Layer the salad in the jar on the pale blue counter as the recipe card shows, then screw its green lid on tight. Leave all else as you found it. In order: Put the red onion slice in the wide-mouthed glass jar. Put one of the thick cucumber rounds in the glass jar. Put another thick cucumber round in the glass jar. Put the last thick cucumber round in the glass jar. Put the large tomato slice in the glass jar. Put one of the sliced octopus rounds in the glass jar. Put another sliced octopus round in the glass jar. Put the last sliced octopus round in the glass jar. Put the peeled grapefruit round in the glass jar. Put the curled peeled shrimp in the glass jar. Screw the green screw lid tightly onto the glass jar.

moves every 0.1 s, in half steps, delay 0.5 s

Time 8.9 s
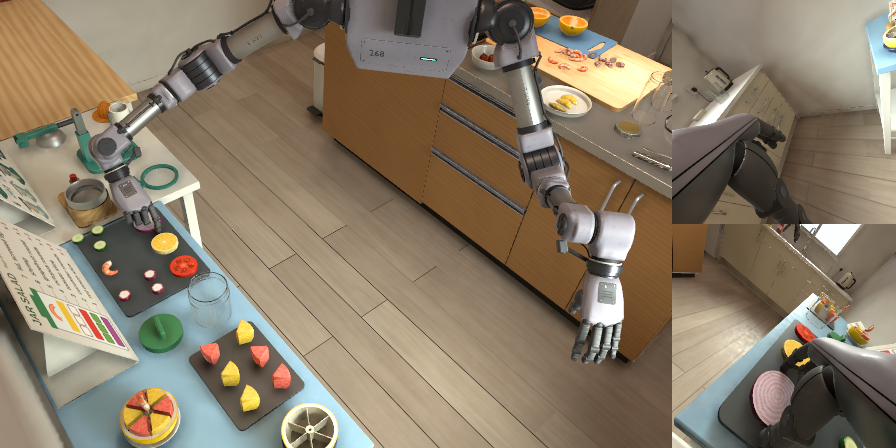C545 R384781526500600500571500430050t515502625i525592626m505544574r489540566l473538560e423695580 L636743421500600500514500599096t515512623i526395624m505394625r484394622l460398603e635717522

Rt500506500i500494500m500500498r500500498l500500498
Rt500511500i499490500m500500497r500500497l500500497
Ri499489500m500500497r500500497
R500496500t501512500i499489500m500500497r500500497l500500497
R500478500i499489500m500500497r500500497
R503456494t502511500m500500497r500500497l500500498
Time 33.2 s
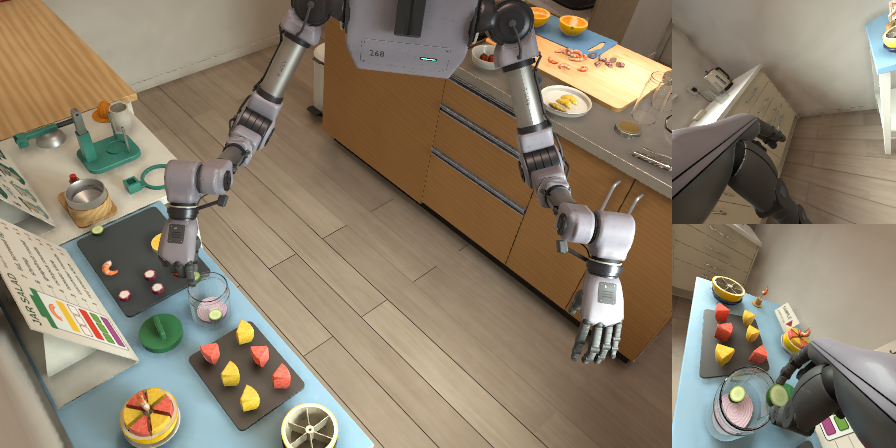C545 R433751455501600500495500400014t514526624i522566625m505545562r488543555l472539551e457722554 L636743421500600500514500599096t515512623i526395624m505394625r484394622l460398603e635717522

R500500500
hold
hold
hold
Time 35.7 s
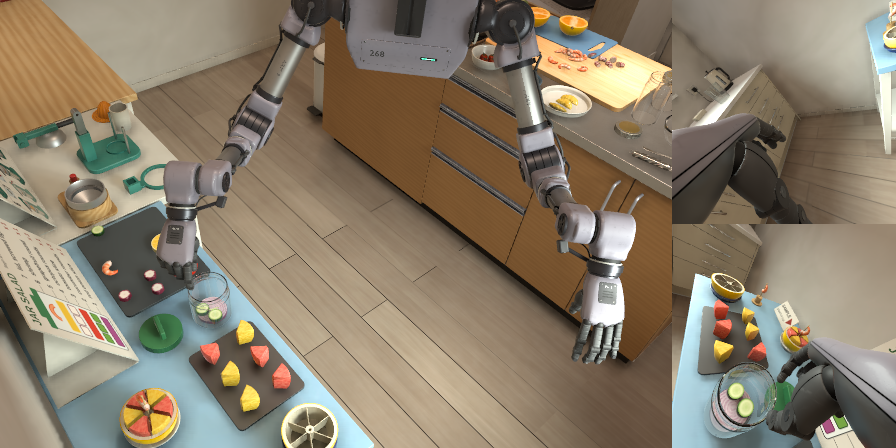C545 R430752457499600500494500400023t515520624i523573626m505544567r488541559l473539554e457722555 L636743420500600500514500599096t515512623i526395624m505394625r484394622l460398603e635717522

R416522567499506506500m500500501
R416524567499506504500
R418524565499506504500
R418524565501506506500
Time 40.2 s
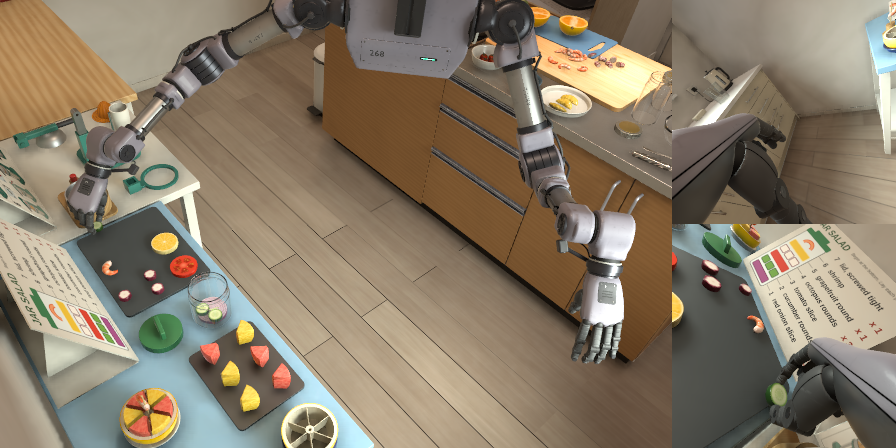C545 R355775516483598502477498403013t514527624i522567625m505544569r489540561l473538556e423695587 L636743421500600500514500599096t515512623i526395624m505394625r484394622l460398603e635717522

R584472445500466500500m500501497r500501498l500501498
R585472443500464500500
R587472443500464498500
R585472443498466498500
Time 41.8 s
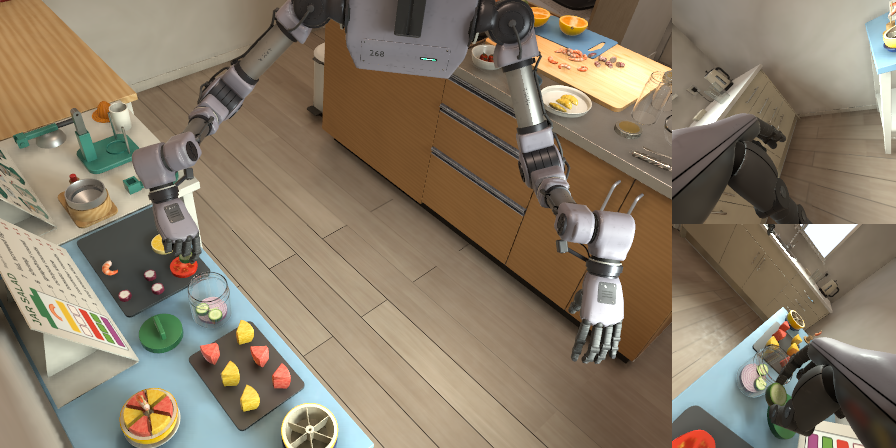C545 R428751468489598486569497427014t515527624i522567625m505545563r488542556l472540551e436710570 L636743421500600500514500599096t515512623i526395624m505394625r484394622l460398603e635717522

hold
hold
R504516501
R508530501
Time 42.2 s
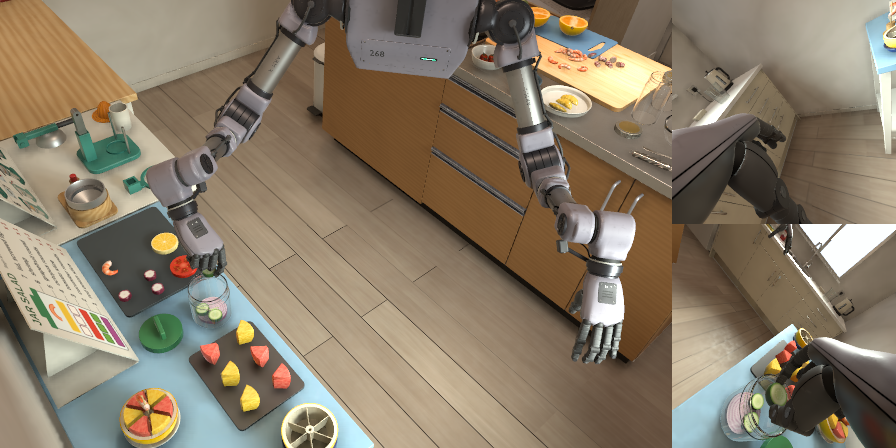C545 R442751459491598485579497439014t515527624i522567625m505545563r488542556l472540551e449717555 L636743421500600500514500599096t515512623i526395624m505394625r484394622l460398603e635717522

R508534501
R502526500
R500514500
hold
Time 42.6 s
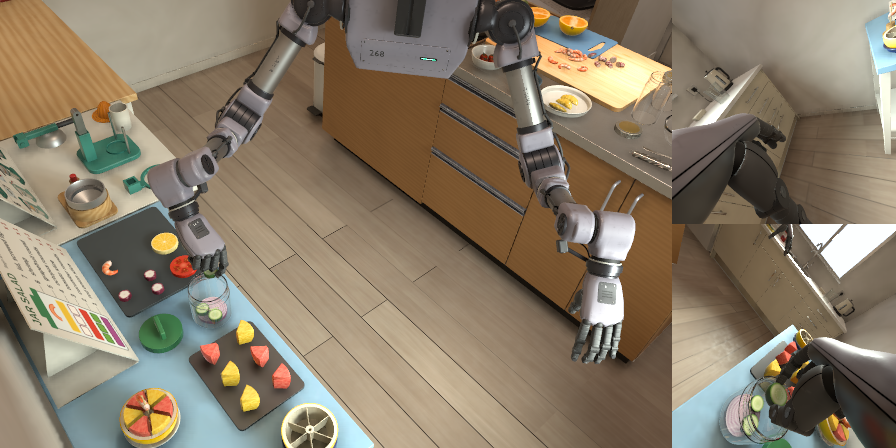C545 R442751459491598485579497439014t515527624i522567625m505545563r488542556l472540551e449717555 L636743421500600500514500599096t515512623i526395624m505394625r484394622l460398603e635717522

hold
R500500500
Rt501508498i499492498
Rt500503500i500497500
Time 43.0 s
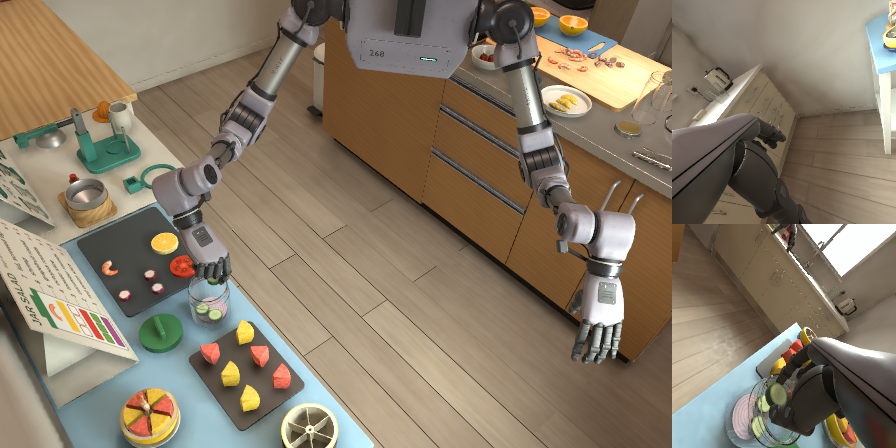C545 R443757460491598485579497439014t515527624i522567625m505545563r488542556l472540551e452719555 L636743421500600500514500599096t515512623i526395624m505394625r484394622l460398603e635717522

Rt500499500i500501500
hold
Rt500499500i500501500
hold
Rt500497500i500503500
hold
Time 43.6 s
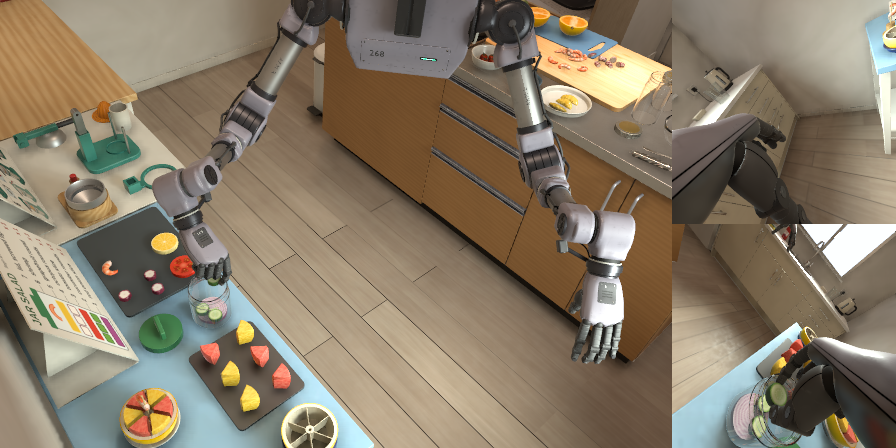C545 R443758460491598485579497439015t515526624i522568626m505545563r488542556l472540551e452719555 L636743421500600500514500599096t515512623i526395624m505394625r484394622l460398603e635717522

Rm500500501
Rt500498500m500499505r500498505l500499504
R500498500m500500506r500497506l501498505
R500490500t500498500m500500506r500498508l501498506
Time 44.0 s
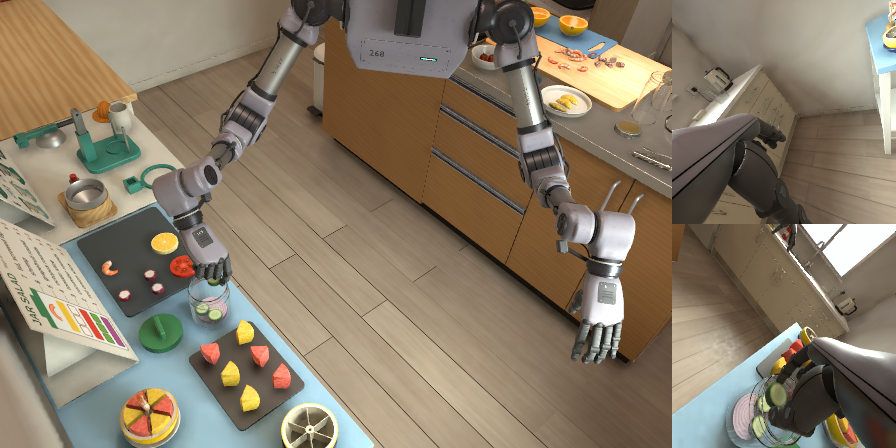C545 R443758460491598485579497439017t515525624i523570626m505545563r488542556l472540551e452719555 L636743421500600500514500599096t515512623i526395624m505394625r484394622l460398603e635717522

R500480500m500500506l500499504
R500484500m500499505r500501504l500500503
hold
Rm500500502r500500501
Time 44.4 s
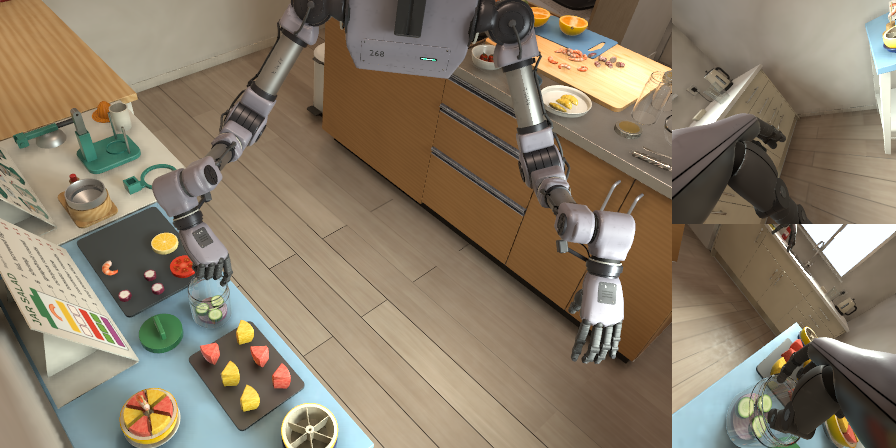C545 R443758460491598485579497439021t515522624i523572625m505544566r488541558l473539553e452719555 L636743421500600500514500599096t515512623i526395624m505394625r484394622l460398603e635717522

hold
R498498502t500498500i500502500
R493484507t501495500i501506500
R482474516502500498500t501491500i501509500
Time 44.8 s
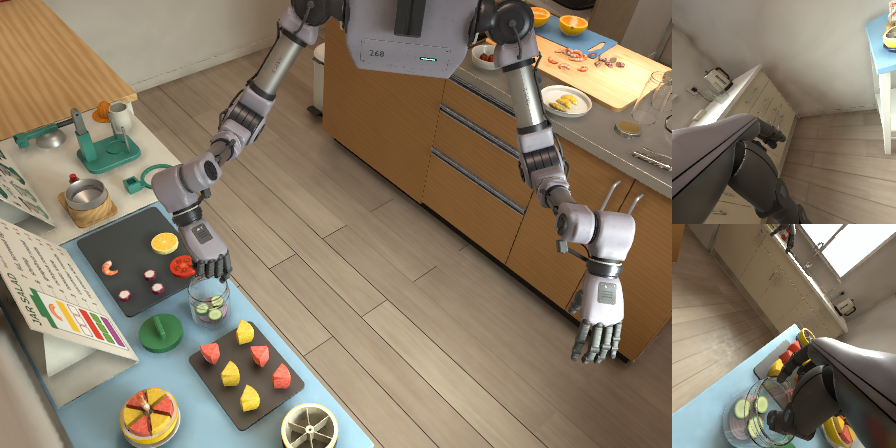C545 R443755460491598485579497439022t514521624i523572625m505543573r489540565l473537559e451718555 L636743421500600500514500599096t515512623i526395624m505394625r484394622l460398603e635717522

R459480537506500497500t500489500i501510500
R438496556509500495500t500488500i501511500
R431510563509502495500t500489500i501511500
R429520563509502495500t500491500i501509500
R433538559509502493500
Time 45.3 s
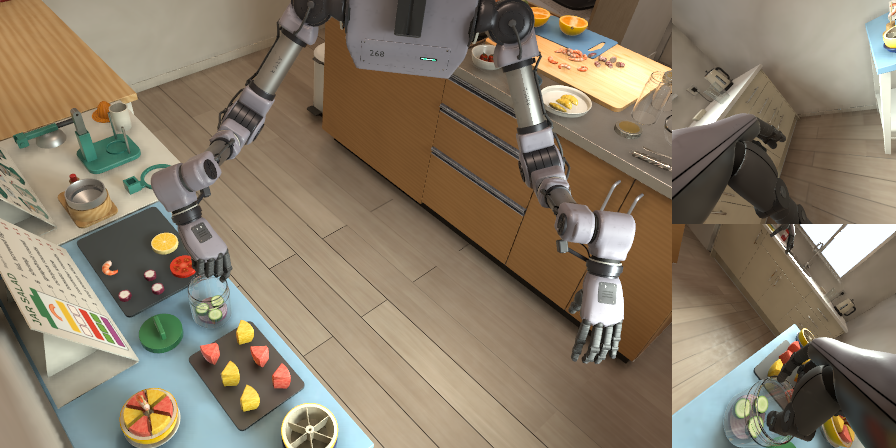C545 R442753460492598485579497439025t515519624i523574625m505544574r489540566l473538559e450718556 L636743421500600500514500599096t515512623i526395624m505394625r484394622l460398603e635717522

R440554552509502493500
R451568544509502495500
R461572537506502497500
R472560526505500497500
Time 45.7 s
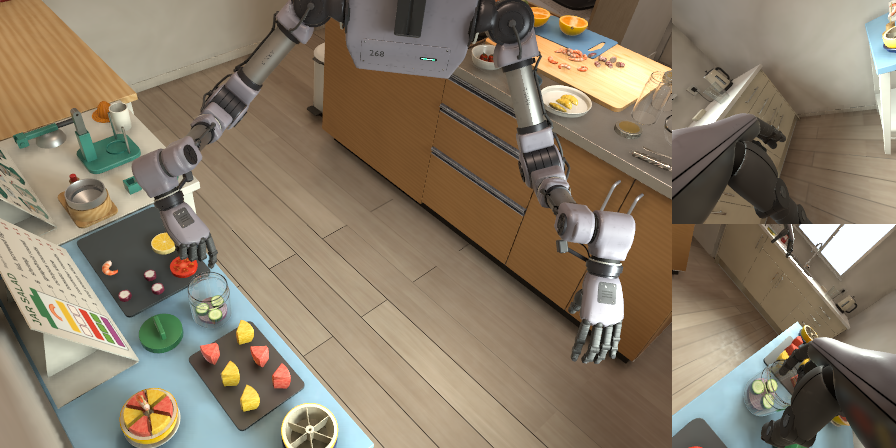C545 R431752471494599490578499438045t515505624i524588626m505544574r489540566l473538559e438711564 L636743421500600500514500599096t515512623i526395624m505394625r484394622l460398603e635717522

R479542517504500499500
R489520509
hold
hold
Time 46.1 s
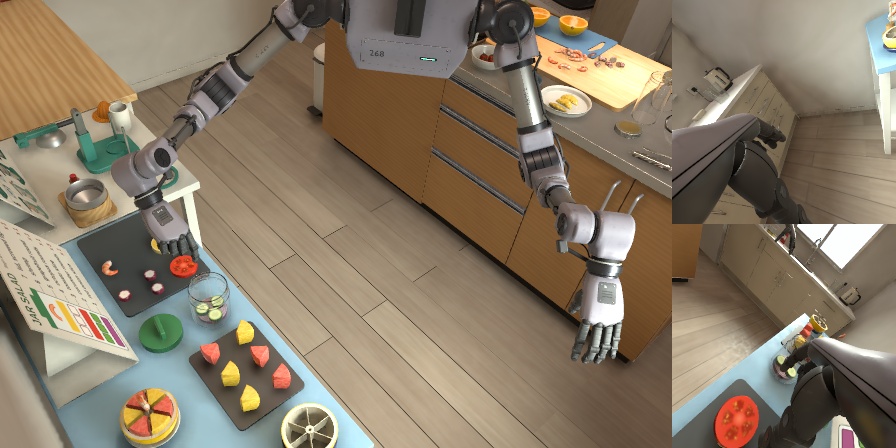C545 R417763483498600497577499437053t515500624i525593626m505544574r489540566l473538559e432707569 L636743421500600500514500599096t515512623i526395624m505394625r484394622l460398603e635717522

hold
hold
hold
R510510499
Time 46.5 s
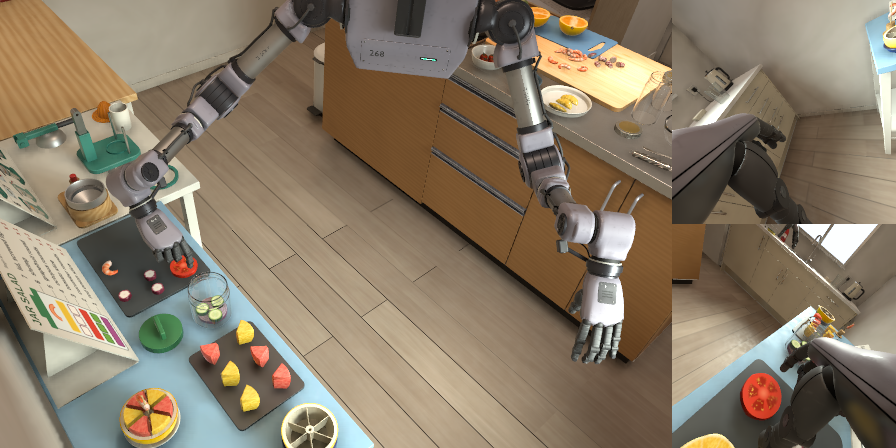C545 R413773487500600500577499436053t515500624i525593626m505544574r489540566l473538559e434708567 L636743421500600500514500599096t515512623i526395624m505394625r484394622l460398603e635717522

R518520499
R518528501
R512530500
R508526499
R504522499
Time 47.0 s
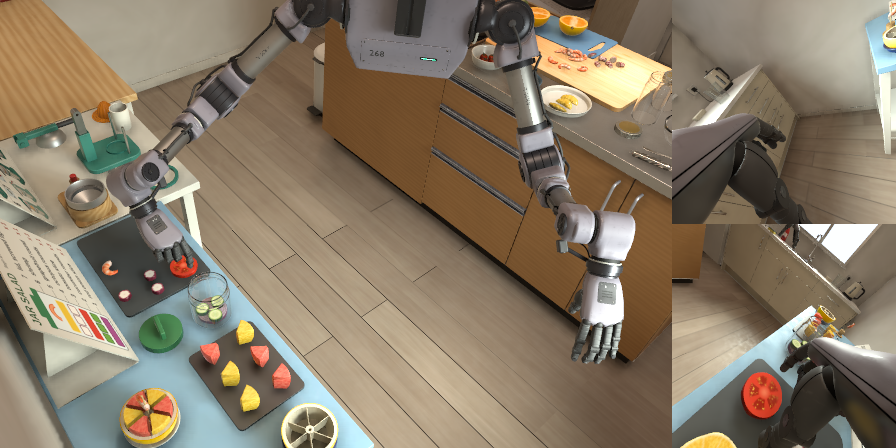C545 R414773487500600500577500436053t515500624i525593626m505544574r489540566l473538559e434708567 L636743421500600500514500599096t515512623i526395624m505394625r484394622l460398603e635717522

R500512500
hold
hold
Rt500503500i499496500
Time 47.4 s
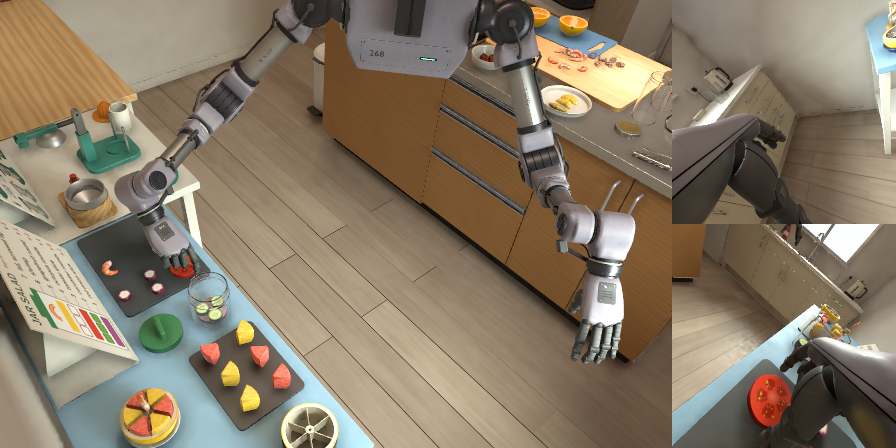C545 R417779487500600500577500436053t515500624i525593626m505544574r489540566l473538559e437711567 L636743421500600500514500599096t515512623i526395624m505394625r484394622l460398603e635717522

Rt500505500i499494500
hold
Rt500505500i499495500
Rt500505500i499495500
Ri499495500
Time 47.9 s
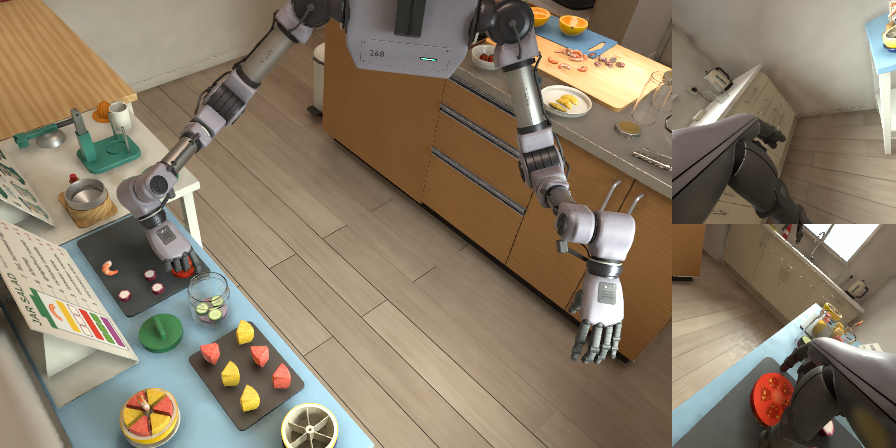C545 R417781487500600500577500436053t515500624i525593626m505544574r489540566l473538559e438712565 L636743421500600500514500599096t515512623i526395624m505394625r484394622l460398603e635717522

Rt500501500i500498500
Rt501506500i500494500m500500498r500500499l500500499
R500488500t501507500i500493500m500500497r500500497l500500497
R500464500t501508500i500493500m500500497
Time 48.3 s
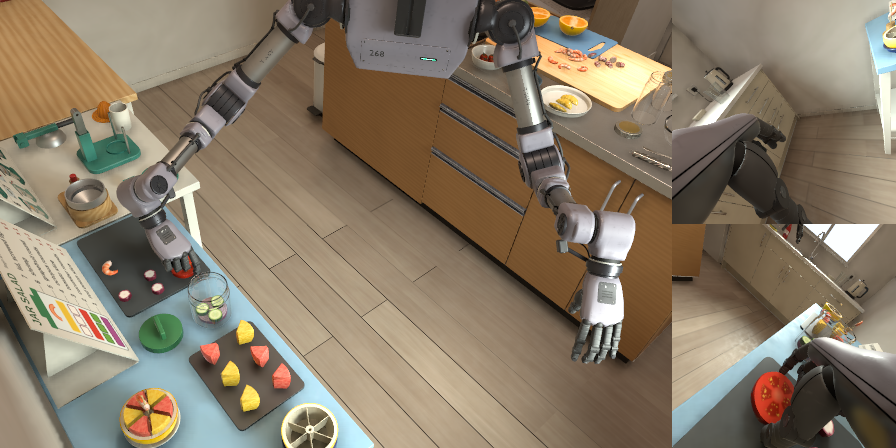C545 R417781487500600500577500436044t515506624i524586626m505544574r489540566l473538559e438712566 L636743421500600500514500599096t515512623i526395624m505394625r484394622l460398603e635717522

R503438492i499493500m500500497r500500497
R511418479m500500497r500500497l500500498
R523408467t500507500m500500497l500500498
R528408457500498498500m500500497r500500497l500500498
R536422442
R547444426500498500500t501507500i500493499m500500497r500501498l500501498
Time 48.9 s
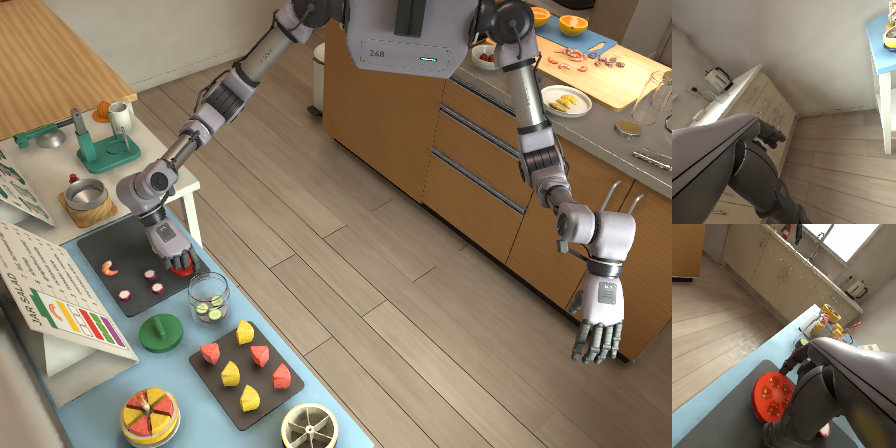C545 R417778487500600500577500436042t515507624i524584626m505544571r489540563l473538557e437711567 L636743421500600500514500599096t515512623i526395624m505394625r484394622l460398603e635717522

R556470417500498500500
R559490413500498500500
R554500419500498500500t501508500m500501499r500501499l500501499
R541502437
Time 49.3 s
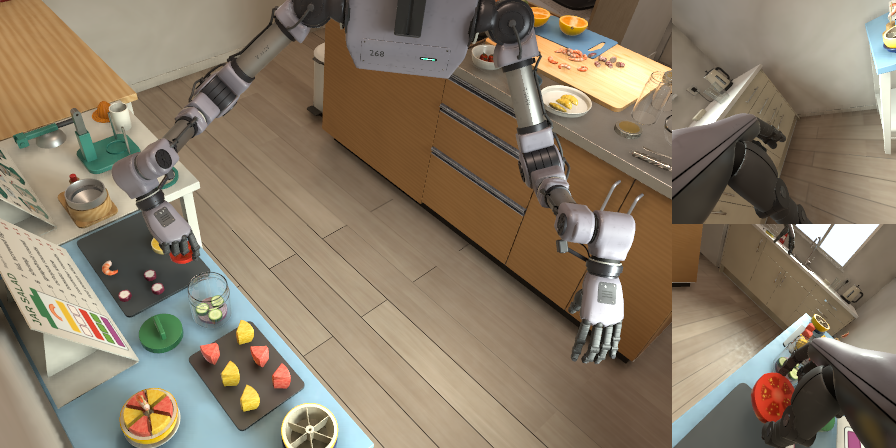C545 R422756479500600500578500437041t514508624i524583626m505544567r489540560l473538554e434707564 L636743421500600500514500599096t515512623i526395624m505394625r484394622l460398603e635717522

R526502461
hold
R502500498
hold
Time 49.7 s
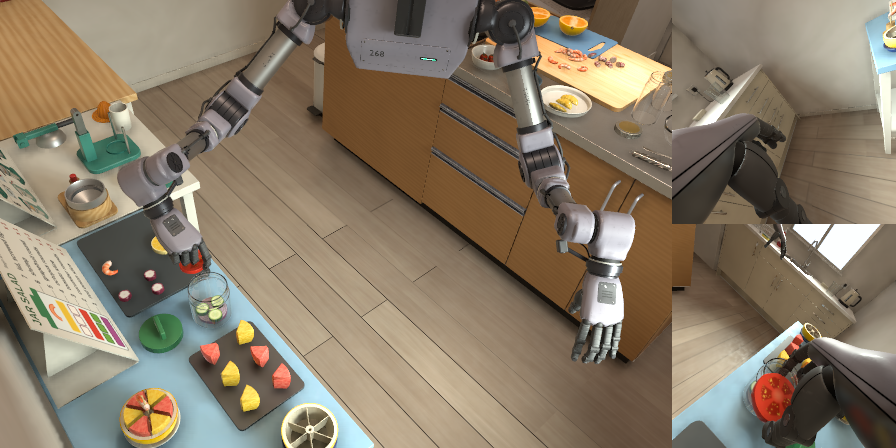C545 R432751463500600500578500438040t514508624i524582625m505544565r488541558l473538553e444711549 L636743421500600500514500599096t515512623i526395624m505394625r484394622l460398603e635717522

hold
R502512500i499492500
R506522501
R508524501
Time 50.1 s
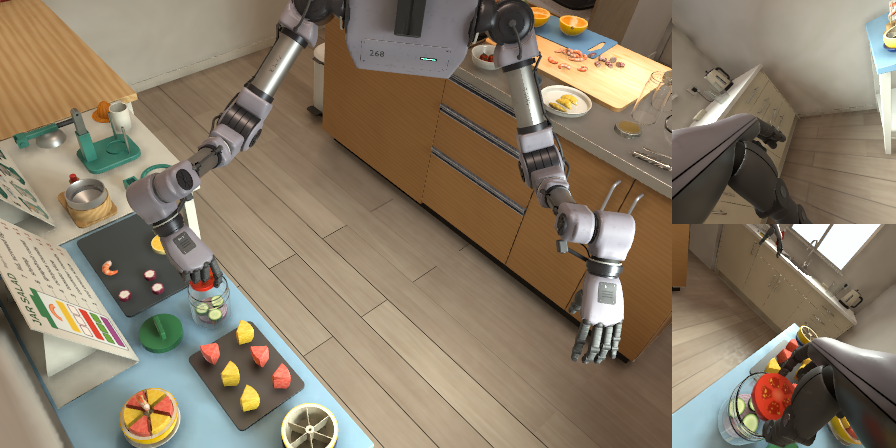C545 R439751454500600500579500438039t515509624i524582625m505545564r488542557l472539552e451710539 L636743421500600500514500599096t515512623i526395624m505394625r484394622l460398603e635717522

R506520501
R502510500
hold
Rt501508500i500494500
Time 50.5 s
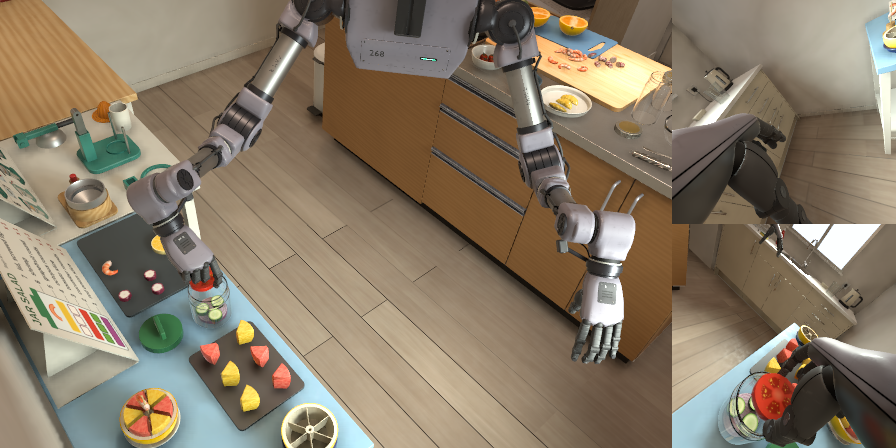C545 R439753454500600500579500438038t515510624i524581625m505545564r488542557l472539552e452711539 L636743421500600500514500599096t515512623i526395624m505394625r484394622l460398603e635717522

R500500500
Rt500506500i500496500
Rt500501500i500498500
Rt500499500i500500499
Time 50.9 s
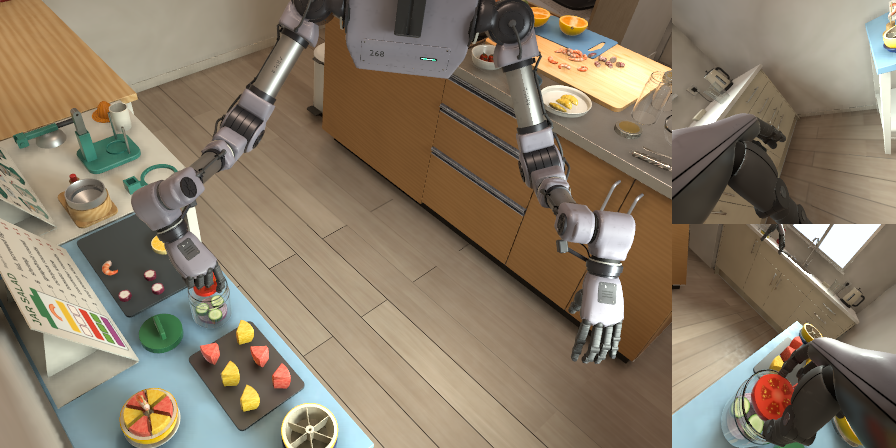C545 R440756454500600500579500438038t515510624i523580626m505545564r488542557l472539552e453712539 L636743421500600500514500599096t515512623i526395624m505394625r484394622l460398603e635717522

Rt500498500
Ri500501500
Rt500498500
Rt500497500i500504501m500500501r500500501l500500501
Rt501493500i501508500m500499505r500499504l500499504
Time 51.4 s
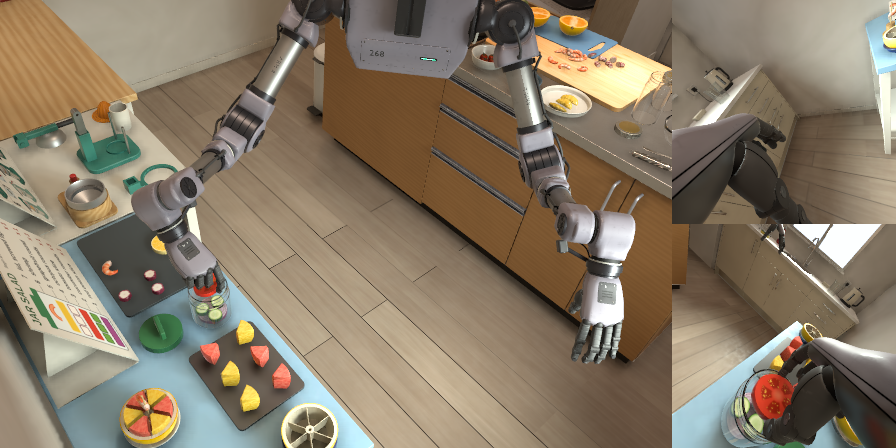C545 R440756454500600500579500438038t514510625i524581626m505545564r488542557l472539552e453712540 L636743421500600500514500599096t515512623i526395624m505394625r484394622l460398603e635717522

Rt501493500i501509500m500500506r500499505l500499505
Rm500500506r500499506l500499505
Rt500499500m500500505r500499505l500499504
hold
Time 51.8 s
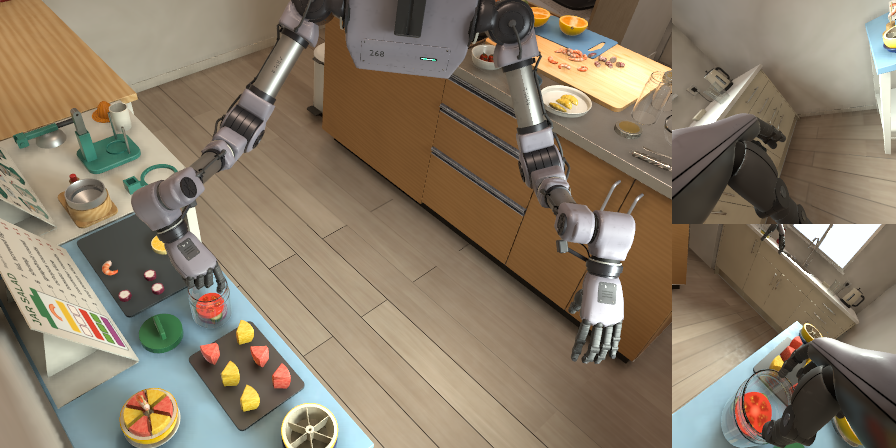C545 R440756454500600500579500438041t514507625i524583626m505545565r488542558l472539552e453712540 L636743421500600500514500599096t515512623i526395624m505394625r484394622l460398603e635717522

Rm500499502
hold
Rm500500501
R498498500
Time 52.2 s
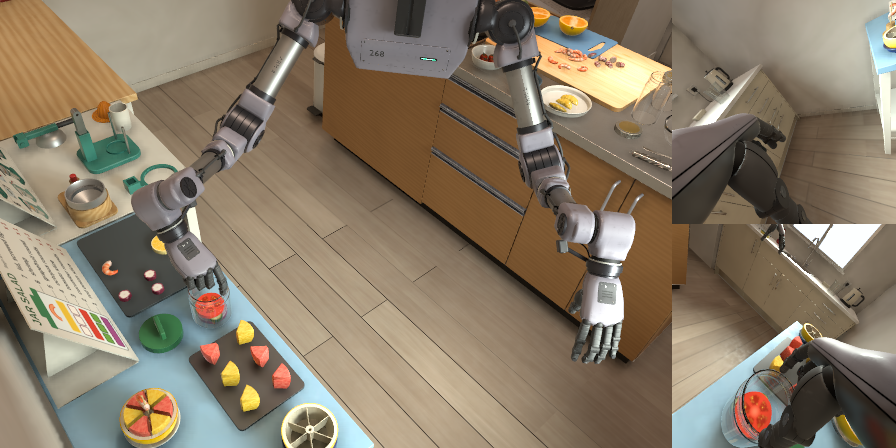C545 R440756454500600500579500438052t515501625i525591626m505544571r489540563l473538557e453712540 L636743421500600500514500599096t515512623i526395624m505394625r484394622l460398603e635717522

R494480503500504500500t500504500i500496500
R481464509500510500500t500507500i499493500
R450474523500528500500t500510500i499490500
R420492537500544500500t500510500i499490500
R409506546500552498500t500509500i499490500
R409512544500554500500t500508500i500495500
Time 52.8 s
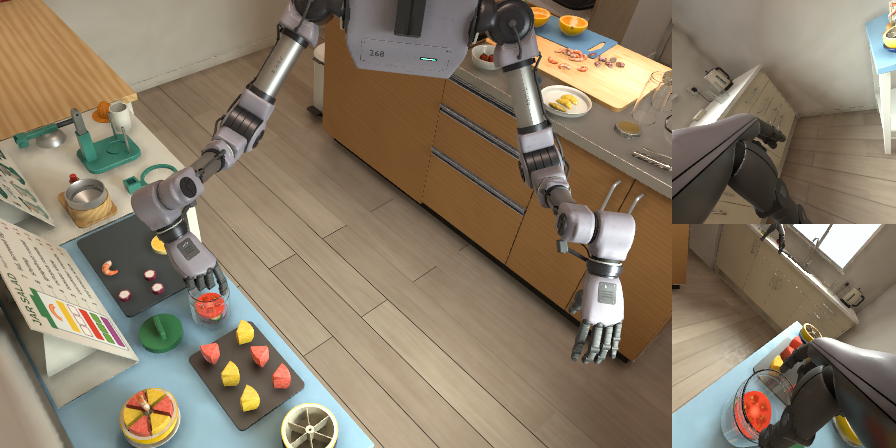C545 R440755454500600500578500438051t515502625i525591626m505544574r489540566l473537559e453712539 L636743421500600500514500599096t515512623i526395624m505394625r484394622l460398603e635717522

R418528539500552500500t500501500i500495500
R427548534500552500500t500501500
R435570531498550500500t500502500
R446582527498546502500t500504499i500495499m500500499
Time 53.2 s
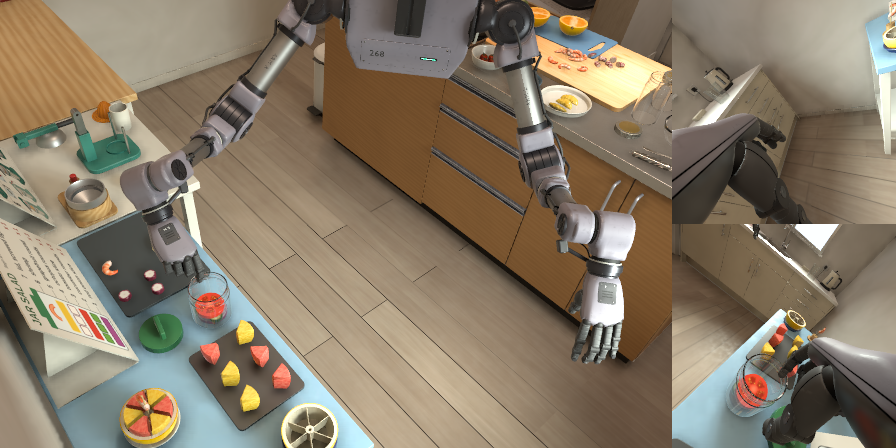C545 R427751460500600500561500421035t515512625i523580626m505544574r489540566l473537559e445711548 L636743421500600500514500599096t515512623i526395624m505394625r484394622l460398603e635717522

R461572521500536502500t500503500i500500499m500499500
R474552513500524502500t500501500i500501500
R487526504500512502500
R496510501
